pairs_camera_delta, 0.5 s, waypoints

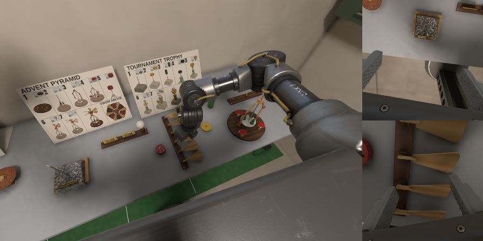R 22 84 727, -6 51 86, 73 -56 39, 73. L -528 -26 316, 0 58 81, 96 -24 17, 110. Base. Head -17 54. Camera 1491, 0 -58 -81

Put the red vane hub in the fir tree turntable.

R: position x=-113 y=+33 z=+10 rotation rx=-3.7 ry=-6.9 rz=-16.5 | L: position x=+1 y=+0 z=+0 | base forward=+0 left=+0 turn_left=+0.0
